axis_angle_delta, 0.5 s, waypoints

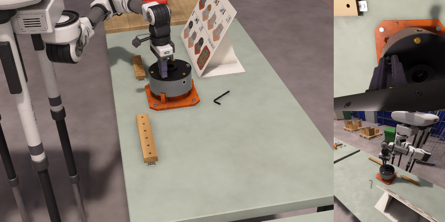R 564 45 132, 0 0 -100, -38 93 0, 10. Base. Camera 661 -1490 976, -5 83 -55, 100 2 -6

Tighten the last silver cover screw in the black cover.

position: -0.1 -0.1 0.0; rotation: 0.01 0.01 -1.00 48.7; gripper: 2.6
base: 0.0 0.0 0.0
